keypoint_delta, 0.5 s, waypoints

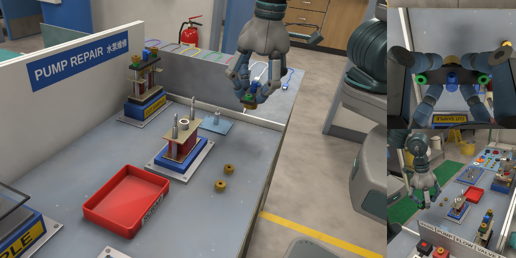R 156 268 600, 0 100 0, -93 0 -36, 42, tips 0 -30 157, 30 0 156, 0 31 156, -31 0 157. Camera 408, 4 54 84, 100 -7 0

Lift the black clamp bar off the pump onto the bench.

R522588511487500495514501505t500513495i481500492m500480492r521500491
